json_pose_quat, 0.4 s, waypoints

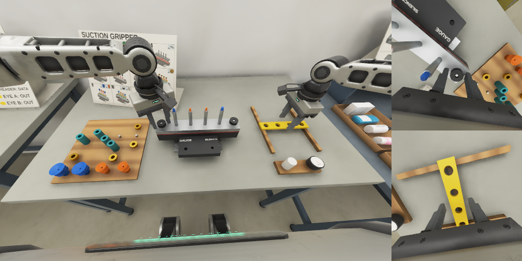R 447 -387 38, 0 0 -100, 100 0 0, 54. L 414 98 95, 0 0 -100, -46 89 0, 38. Base. Head -3 52. Camera 115 -4 427, 61 -3 -79, -5 -100 0
{"right": {"position": [0.447, -0.387, 0.038], "rotation": [0.000, 0.708, 0.707, 0.002], "gripper": 0.054}, "left": {"position": [0.414, 0.098, 0.095], "rotation": [0.001, 0.238, -0.971, 0.001], "gripper": 0.038}, "base": [0.000, 0.000, 0.000], "head": [-0.053, 0.909]}

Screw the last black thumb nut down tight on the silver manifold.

{"left": {"position": [0.414, 0.097, 0.095], "rotation": [0.000, 0.640, -0.769, 0.001]}, "head": [-0.053, 0.908]}
